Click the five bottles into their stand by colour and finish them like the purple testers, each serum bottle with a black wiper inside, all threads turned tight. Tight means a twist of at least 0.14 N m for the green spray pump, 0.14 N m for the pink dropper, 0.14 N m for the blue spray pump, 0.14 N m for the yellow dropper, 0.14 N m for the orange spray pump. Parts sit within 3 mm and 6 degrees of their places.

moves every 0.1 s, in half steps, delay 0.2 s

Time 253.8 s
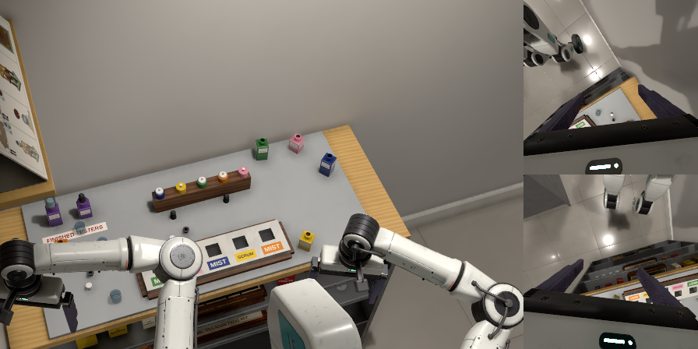C553 R572875443500600500400500508128e638819411 L410869419500600500400500508128e482819431

hold
B504500498
B514500492
B528500485
B540499479
B550499474
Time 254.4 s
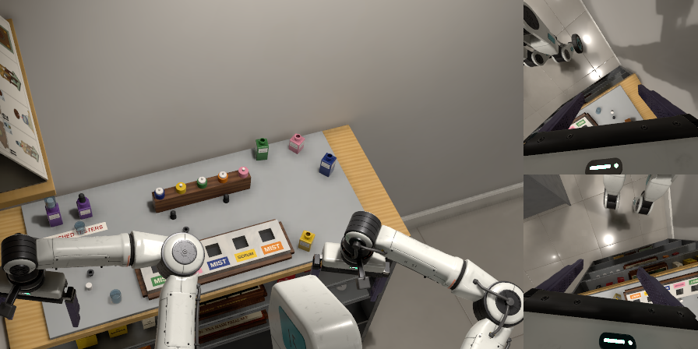C553 R574874446500600500401500510128e639819412 L411869425500600500400500510128e483819434

L501500503 B557498470
R502500501 L501500503 B560498468
B559498468
B555499470
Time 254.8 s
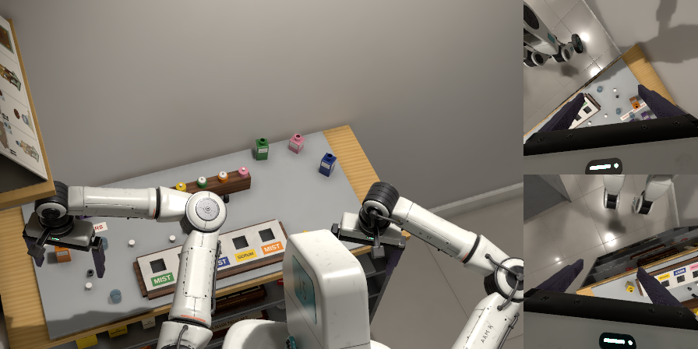C553 R586875466500600500402500518128e647819425 L422869458500600500402500518128e493819459

B549499474
B539499479
B527499485
L497498495 B513500492
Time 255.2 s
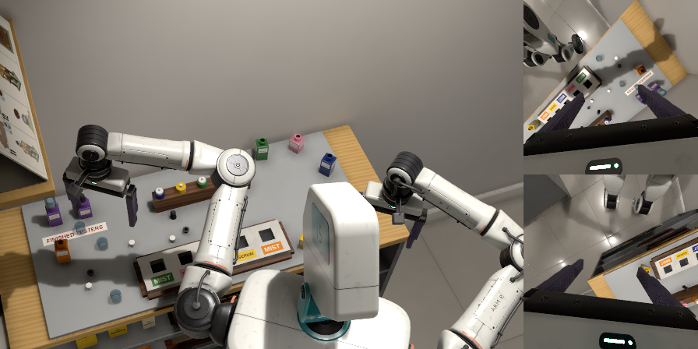C553 R600875486500600500404500527128e658819439 L436870492500600500404500527128e508819487

R497498497 B504500503
B502500519
B506500537
R499502504 L499502502 B511501551
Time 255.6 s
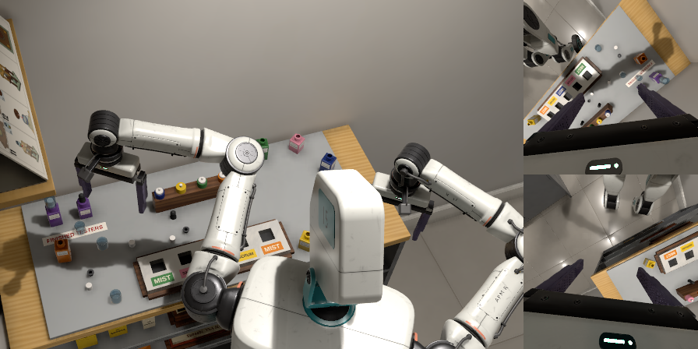C553 R602875490500600500404500528128e661819444 L438869498500600500404500528128e512819496

R497502503 L498502499 B513501560
B513501563
B513500560
B511500551
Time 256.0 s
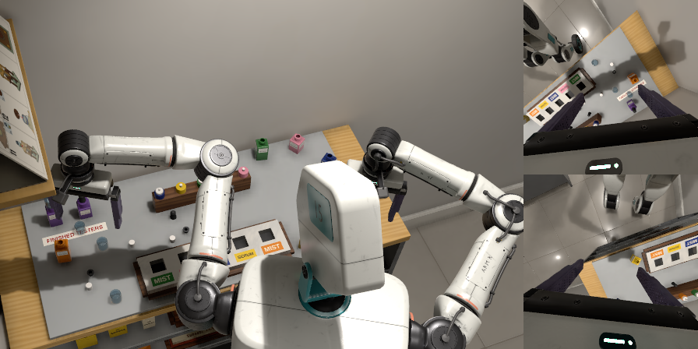C553 R586875502500600500401500512128e653819463 L424869483500600500401500512128e499819493

R502500501 B508500537
B504500520
R503498499 L502500501
L503498503 B500500501
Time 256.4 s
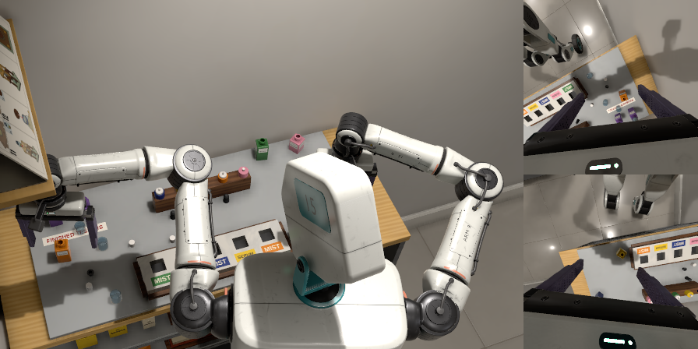C553 R572875510500600500400500498128e642819484 L413869468500600500400500498128e484819488

B500500502
B501500504
B502500506
B502500509
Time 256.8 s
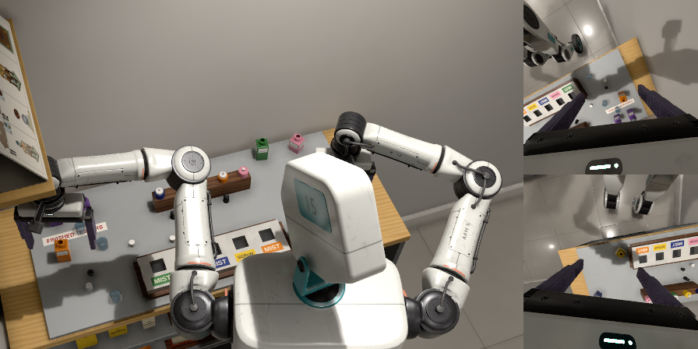C553 R571875510500600500400500497128e641819485 L413869468500600500400500497128e484819487

B502500510
B502500511
B502500512
B503500513
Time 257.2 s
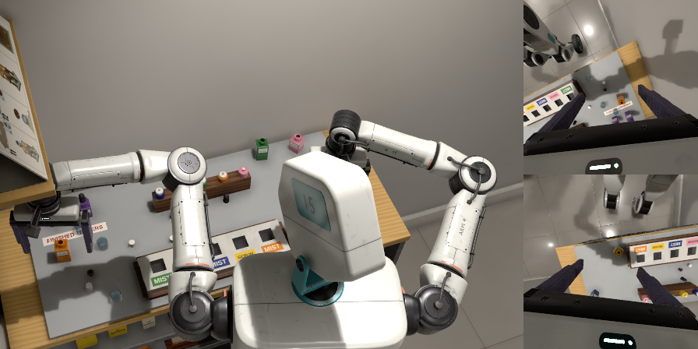C553 R568875512500600500400500494128e639819488 L411869465500600500400500494128e481819487

B503500514
B503500515
B503500516
B504501517
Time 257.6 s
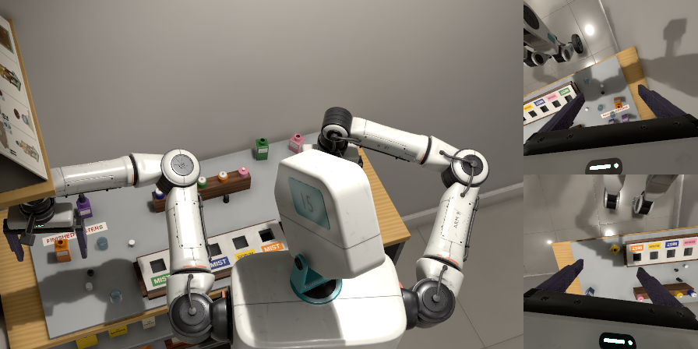C553 R563875514500600500400500490128e635819493 L409869460500600500400500490128e478819485

B504501517
R500500500 B503500517
B503500517
B503500517
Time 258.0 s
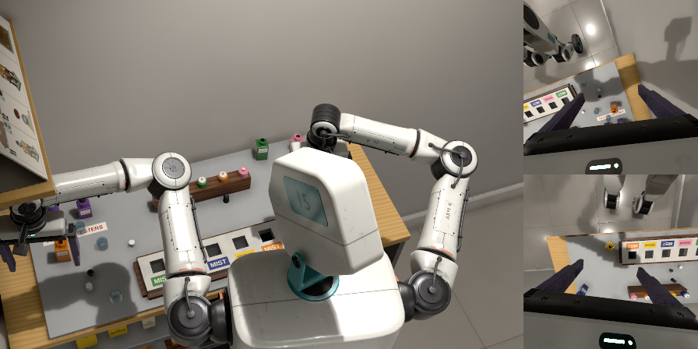C553 R557875516500600500401500485128e630819498 L405869454500600500401500485128e474819483

B504500517
B504500517
B503500516
B503500515
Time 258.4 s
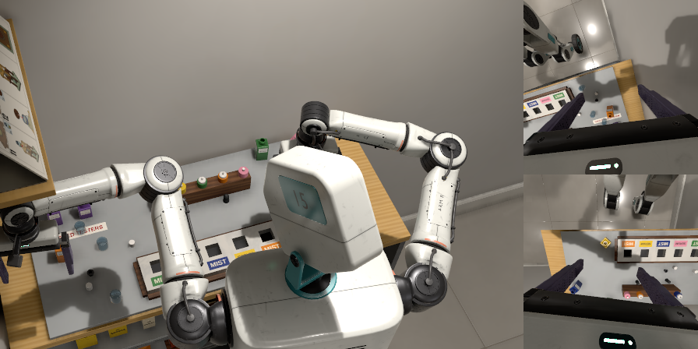C553 R551875517500600500402500480128e625819504 L403869448500600500402500480128e469819480

B503500514
B503500513
B502500512
B502500511
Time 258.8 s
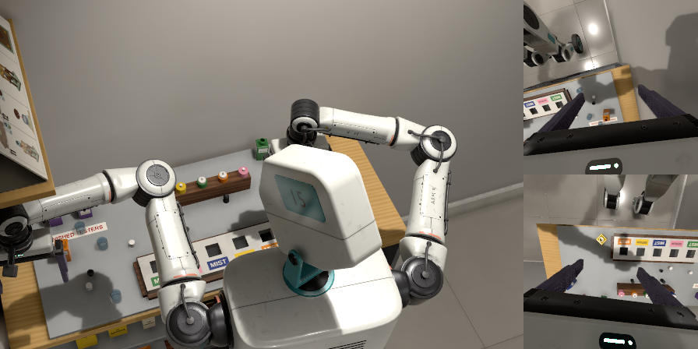C553 R546875518500600500403500475128e620819509 L401869442500600500403500475128e466819477

B502500509
B502500508
B501500507
B501500505
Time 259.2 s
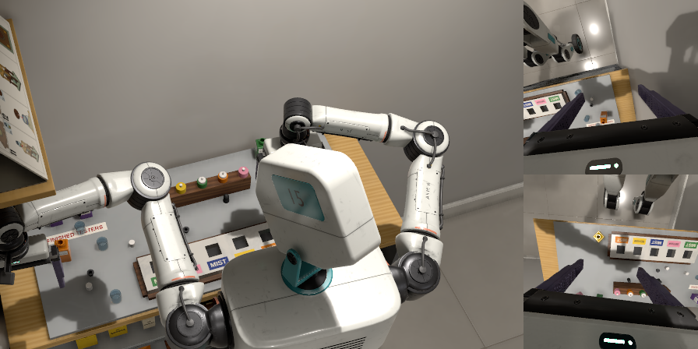C553 R542875519500600500404500472128e617819512 L400869438500600500404500472128e463819475

B501500503
hold
hold
B500500502
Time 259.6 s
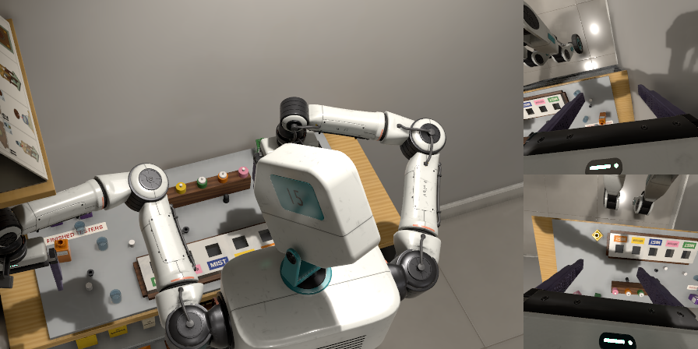C553 R541875519500600500404500471128e615819514 L399869437500600500404500471128e462819474

B500500504
B501500505
B501500506
B502500507
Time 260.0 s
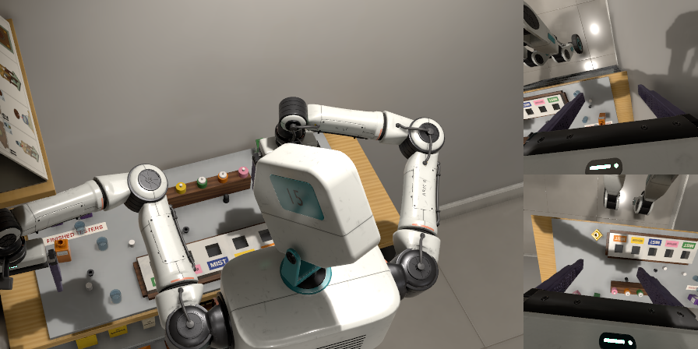C553 R540875519500600500405500470128e614819514 L399869436500600500405500470128e462819474

B502500508
B502500508
B501500507
B501500507
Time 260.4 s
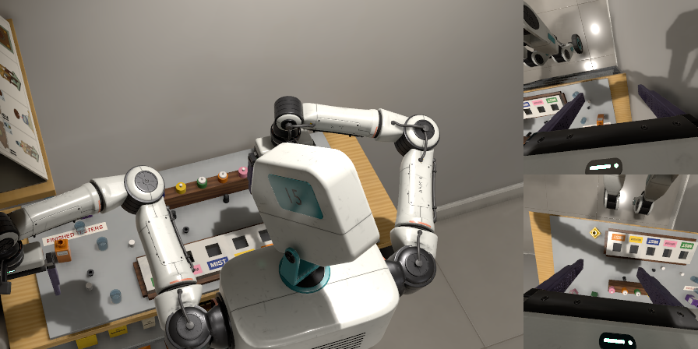C553 R537875520500600500405500468128e612819516 L398869433500600500405500468128e460819473

B501500507
B501500505
B501500504
hold
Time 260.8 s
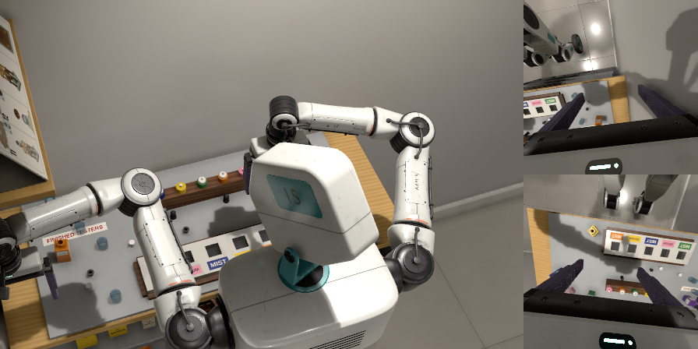C553 R535875520500600500406500466128e609819518 L398869430500600500406500466128e459819471

hold
hold
L500500500
hold
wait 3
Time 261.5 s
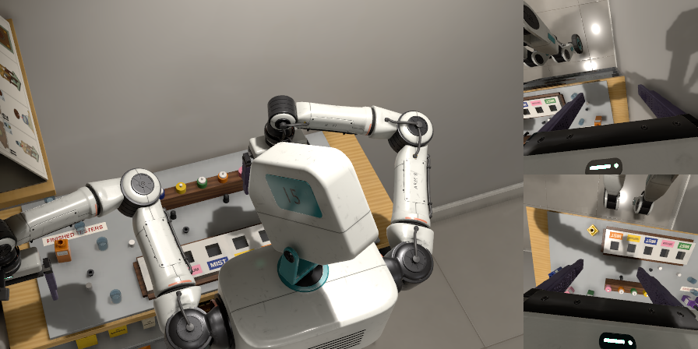C553 R534875520500600500406500466128e608819518 L398869430500600500406500466128e458819471

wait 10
R512506514500508500460 L518500502e520486504
R526516531500516500460 L538500506e541476509
R545526552500526500460 L558498508e554486515
R557532566500532500460 L571500508e563500520
R561536572500536500460 L573500508e564504518
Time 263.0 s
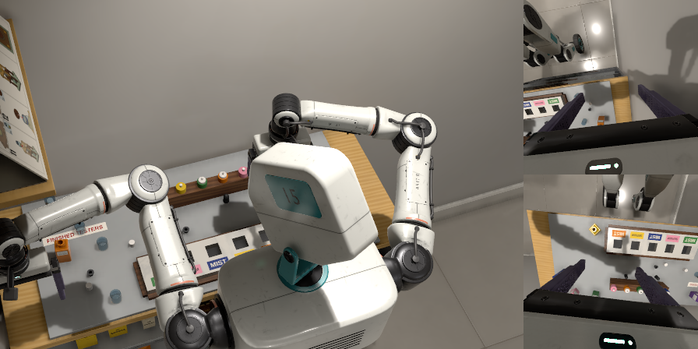C553 R538877525500600500404500474109e611820518 L403869431500600500406500466128e463816472

R563538574500538500467 L568500509e559504512
R561538574502538501500 L551500505
R561540574502538501500 L530500503
R561540574501538498500 L516500501
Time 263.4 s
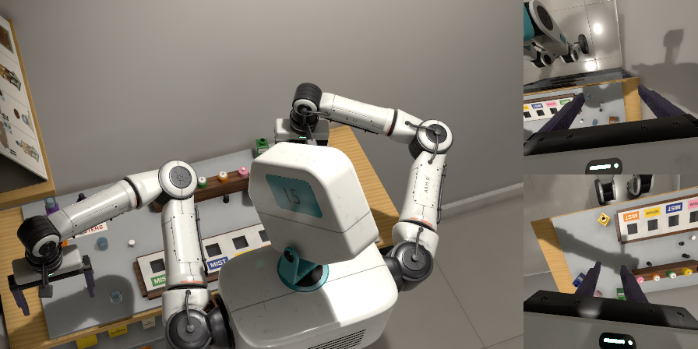C553 R551885541500600499400500502047e621825518 L418869432499600500406499465128e477817476

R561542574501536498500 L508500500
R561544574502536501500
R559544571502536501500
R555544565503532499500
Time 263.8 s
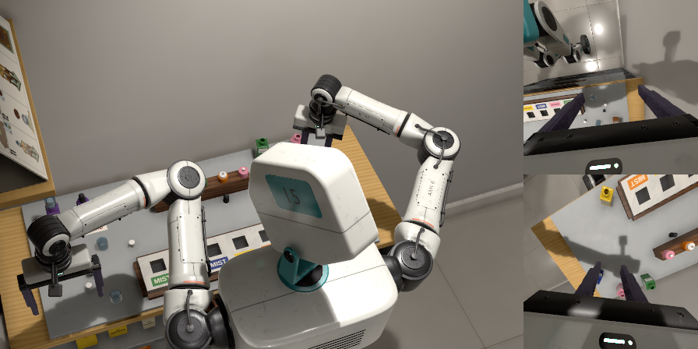C553 R565895557500600499405500530047e627830517 L422869433500600500406500465128e481817476

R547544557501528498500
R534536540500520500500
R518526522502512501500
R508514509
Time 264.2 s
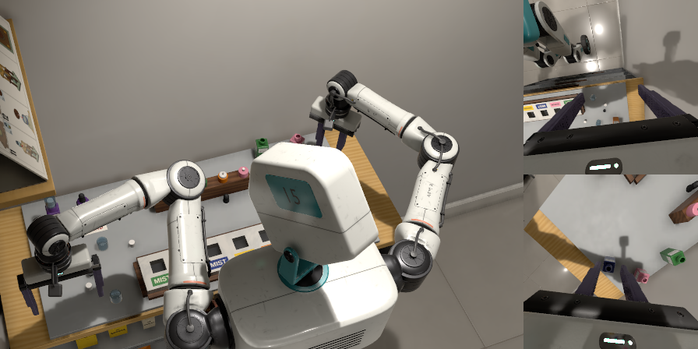C553 R576904571500600499414501551047e628835517 L422869433500600500406500465128e481817476

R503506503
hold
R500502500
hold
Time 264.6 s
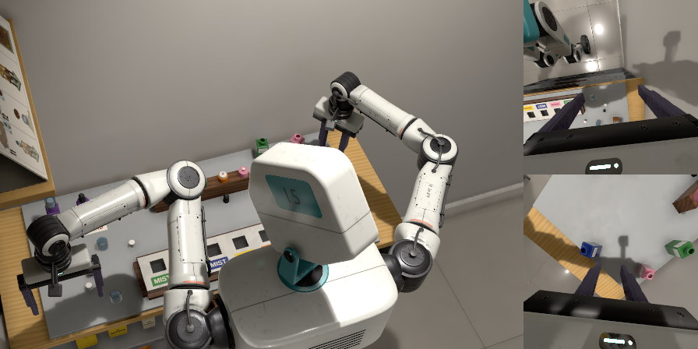C553 R578907573500600500416500554047e628836517 L422869433500600500406500465128e481817476

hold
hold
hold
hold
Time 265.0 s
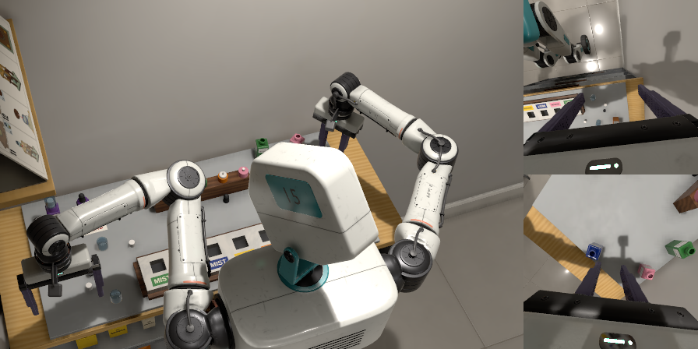C553 R578907573500600500416500554047e628836517 L422869433500600500406500465128e481817476

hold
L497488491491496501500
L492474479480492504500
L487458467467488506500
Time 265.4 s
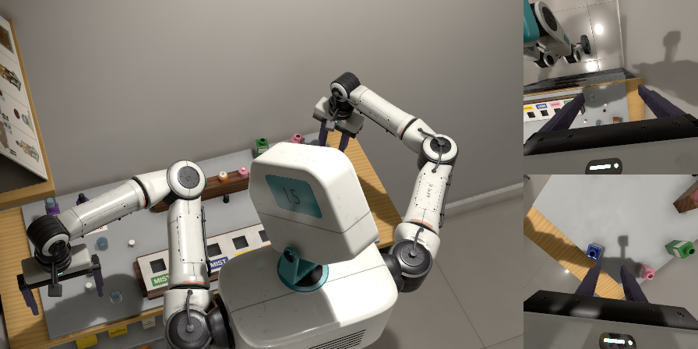C553 R578907573500600500416500554047e628836517 L422869432500600499406500465128e481817476

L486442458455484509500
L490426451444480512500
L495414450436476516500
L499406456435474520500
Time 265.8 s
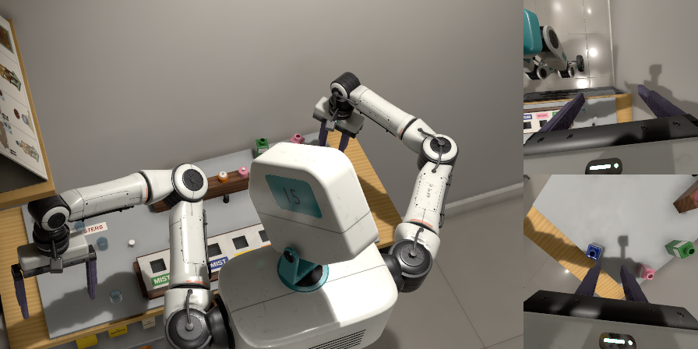C553 R578907573500600500416500554047e628836517 L419858424496596471411483458128e482822478

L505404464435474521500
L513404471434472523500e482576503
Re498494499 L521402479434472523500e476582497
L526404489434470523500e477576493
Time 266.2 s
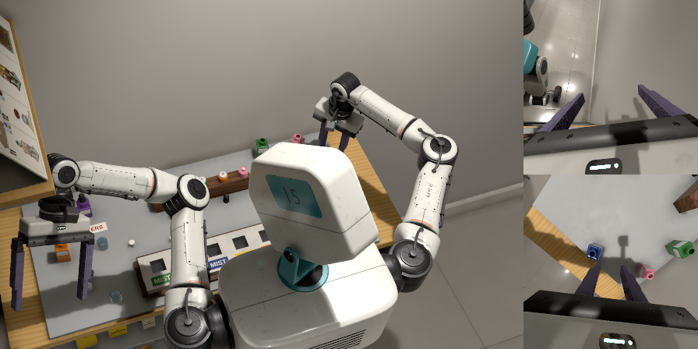C553 R578907573500600500416500554047e628836517 L420837416493569428425449458128e483834479

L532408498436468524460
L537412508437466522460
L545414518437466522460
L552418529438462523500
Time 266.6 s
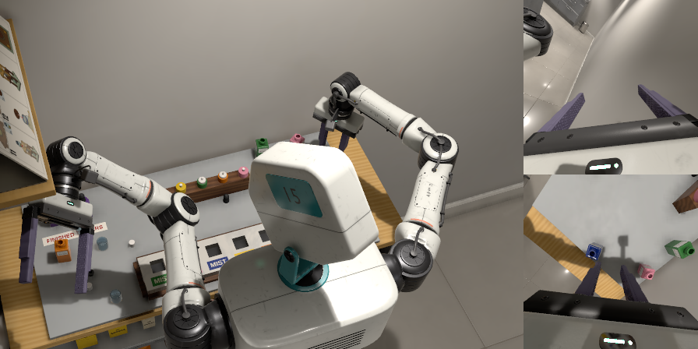C553 R578907573500600500416500554047e628835517 L426816414504526403445420476128e477850478

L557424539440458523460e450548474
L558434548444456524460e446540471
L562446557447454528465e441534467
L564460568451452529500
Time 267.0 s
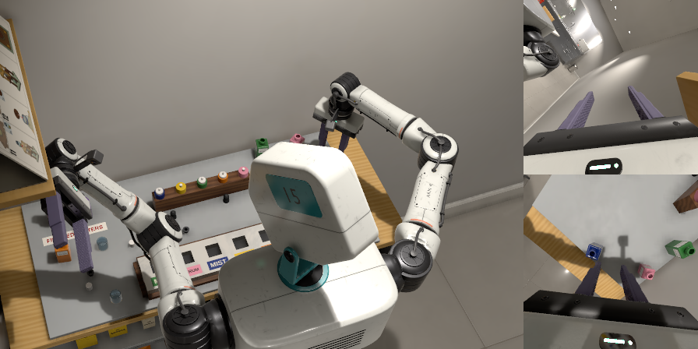C553 R578907573500600500416500554047e628835517 L438799422532484407464407504071e468863473

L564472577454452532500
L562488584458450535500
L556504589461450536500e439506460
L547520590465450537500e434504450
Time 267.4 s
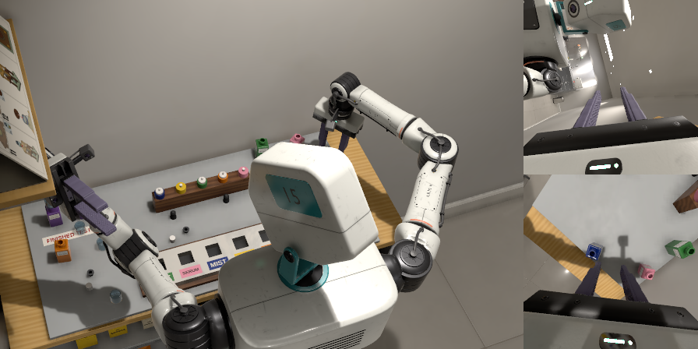C553 R578907573500600500416500554047e628836517 L452790438567466435481406529046e455869465

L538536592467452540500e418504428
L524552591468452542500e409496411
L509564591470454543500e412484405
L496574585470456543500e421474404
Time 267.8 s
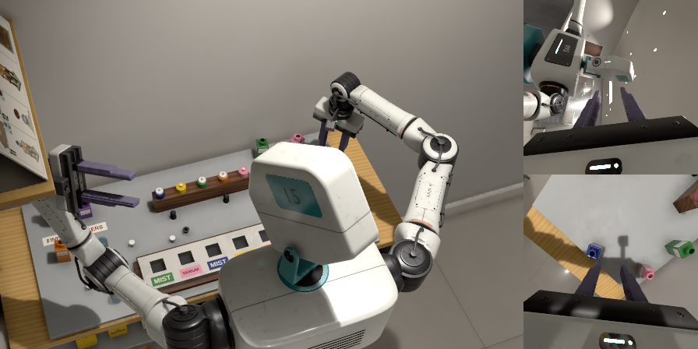C553 R578907573500600500416500554047e628836517 L461796458593477473493413550046e439871453

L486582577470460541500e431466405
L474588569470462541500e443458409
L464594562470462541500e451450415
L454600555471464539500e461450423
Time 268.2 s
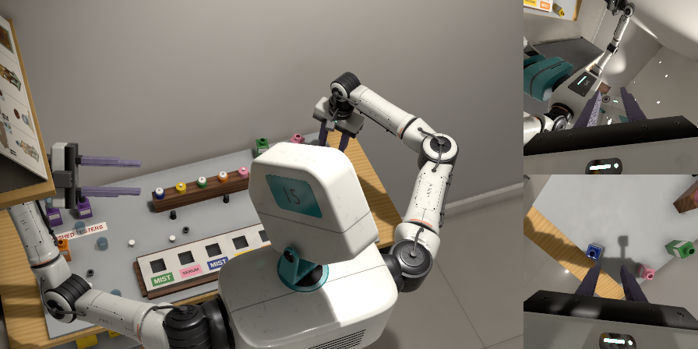C553 R578907573500600500416500554047e628836517 L460814477600506506501427568046e422866433

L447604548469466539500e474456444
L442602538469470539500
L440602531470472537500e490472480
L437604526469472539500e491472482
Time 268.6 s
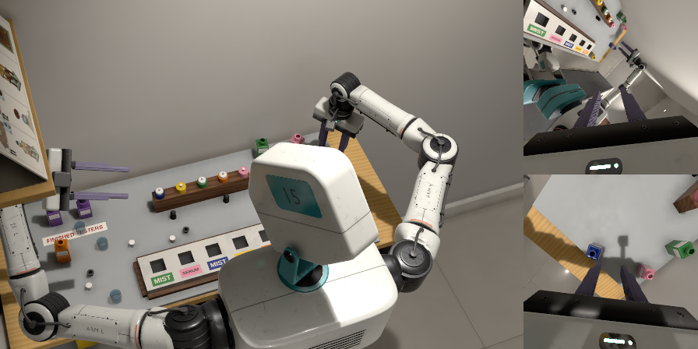C553 R578907573500600500416500554047e628836517 L449836488589539525500446584046e414856417

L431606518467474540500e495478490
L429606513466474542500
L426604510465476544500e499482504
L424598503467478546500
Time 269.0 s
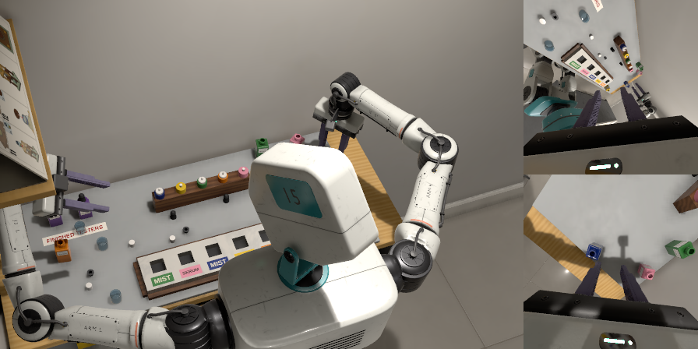C553 R578907573500600500416500554047e628836517 L434860493568568527495468595046e413850414

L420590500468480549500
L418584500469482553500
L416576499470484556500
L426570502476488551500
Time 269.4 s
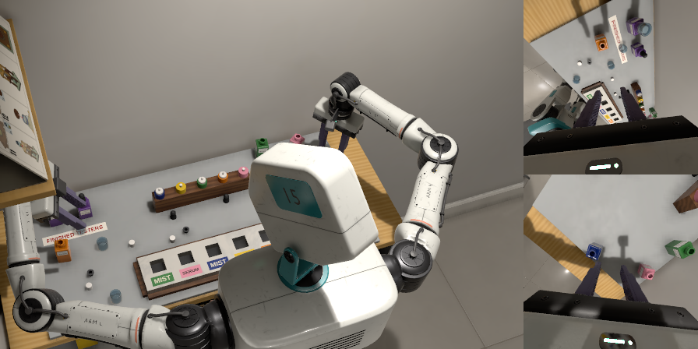C553 R578907573500600500416500554047e628836517 L417881494535592515486490598046e413848417

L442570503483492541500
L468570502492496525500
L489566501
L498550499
